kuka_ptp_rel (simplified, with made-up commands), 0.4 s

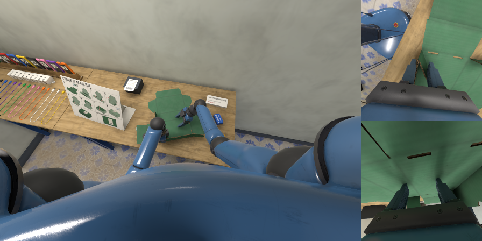R joints -7 18 59 39 -79 -98, 505 -24 21, -7 62 -78, -99 -11 0, 70. L joints -24 -6 103 0 -98 -61, 371 88 56, 0 0 -100, 99 10 0, 31. Torso joints 774. Base. Camera 87 -6 879, 44 -4 -90, -8 -100 0

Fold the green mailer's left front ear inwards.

R: PTP_REL {A1 0.01, A2 -0.06, A3 0.11, A4 0.00, A5 -0.04, A6 0.01}
R: GRIP(70.0)
L: PTP_REL {A1 -0.71, A2 0.06, A3 -0.08, A4 -0.48, A5 -0.12, A6 0.71}
L: GRIP(5.7)
